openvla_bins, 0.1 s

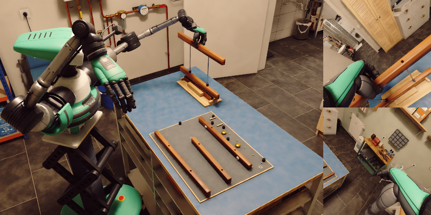R -128 -28 909, 4 81 59, 70 40 -60, 96, tips 15 -12 123, 21 106 124, 4 106 125, -13 107 122, -28 104 102. L 229 -374 1800, 6 80 60, -91 29 -29, 17, tips 15 -29 124, 20 -62 126, 4 -61 125, -13 -60 122, -28 -59 109. Base. Camera 1096, -5 -81 -58

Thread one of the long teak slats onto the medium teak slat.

128 128 128 128 128 128 255 128 128 128 128 128 128 128 128 128 128 128 128 128 128 128 128 130 129 128 128 128 5 128 128 128 128 128 128 128 128 128 128 128 128 128 128 128 128 128 128
